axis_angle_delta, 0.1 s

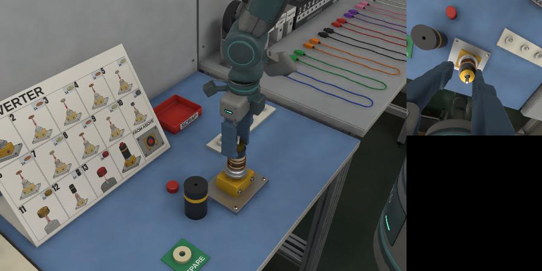R 497 -72 146, -1 -7 -100, -21 -97 7, 42. Base. Camera 334 632 748, 26 -73 -64, -94 -34 1

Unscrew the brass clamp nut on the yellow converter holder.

position: -0.4 0.1 0.0; rotation: 0.00 0.01 -1.00 15.1
base: 0.0 0.0 0.0
